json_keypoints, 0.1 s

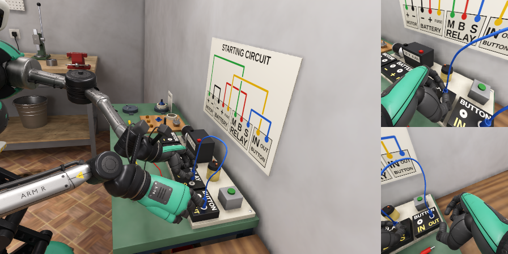R 619 -270 101, 41 54 -74, 80 -60 1, 9, tips 18 30 106, 18 64 108, 6 44 74, -10 40 66, -21 39 60. L 675 -141 69, 59 -35 -72, -57 -82 -7, 1, tips 19 -35 107, 18 -57 108, 6 -46 62, -11 -43 56, -22 -42 51. Base. Camera 507 -683 482, 23 88 -41, 97 -21 9
{"right": {"points": [569.7, -334.9, 189.3, 607.3, -261.4, 101.0, 630.2, -278.5, 101.2], "thumb": [17.8, 30.2, 106.0], "index": [17.6, 64.0, 107.6], "middle": [6.4, 43.7, 74.4], "ring": [-9.7, 40.1, 65.8], "little": [-21.1, 39.1, 59.8]}, "left": {"points": [604.1, -98.7, 155.8, 669.3, -149.6, 68.2, 681.4, -132.3, 69.7], "thumb": [18.9, -35.0, 106.7], "index": [18.4, -56.8, 107.8], "middle": [6.3, -45.5, 62.2], "ring": [-10.5, -43.0, 55.8], "little": [-21.8, -42.1, 51.0]}, "base": [0.0, 0.0, 0.000]}

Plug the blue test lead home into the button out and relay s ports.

{"right": {"points": [569.5, -334.7, 189.3, 607.3, -261.4, 100.9, 630.2, -278.5, 101.1], "thumb": [17.7, 29.8, 106.2], "index": [17.7, 64.2, 107.5], "middle": [6.4, 43.8, 74.7], "ring": [-9.7, 40.1, 65.7], "little": [-21.6, 39.1, 59.1]}, "left": {"points": [603.1, -98.8, 147.3, 669.2, -148.5, 59.7, 680.6, -132.2, 61.3], "thumb": [19.1, -42.0, 103.6], "index": [19.5, -49.8, 103.8], "middle": [6.3, -45.6, 62.1], "ring": [-10.7, -43.1, 55.4], "little": [-21.3, -42.1, 51.2]}}
